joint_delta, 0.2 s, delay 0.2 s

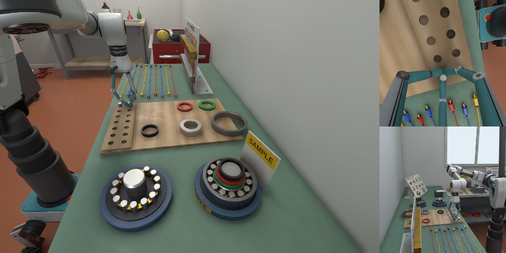R joints 111 13 -103 120 99 -74 -36, 435 97 887, 0 0 -100, -76 65 0, 10, tips 0 -6 199, 6 3 200, -18 10 201. Torso joints 284. Base. Camera 657 -576 1270, 5 80 -60, 100 -4 3

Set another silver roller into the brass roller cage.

R511504514499518489495490t500502499i496500499m505498499
